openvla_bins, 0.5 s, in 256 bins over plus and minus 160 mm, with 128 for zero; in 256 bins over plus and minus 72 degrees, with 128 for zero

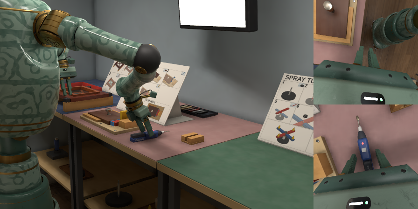R -42 109 1508, 34 84 42, 54 19 -82, 57. L -424 -55 1752, 21 97 -8, -83 13 -54, 15. Base. Camera 486, 1 -97 -23

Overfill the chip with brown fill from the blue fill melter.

132 138 132 128 128 128 132 128 128 128 128 128 128 35 128 128 128
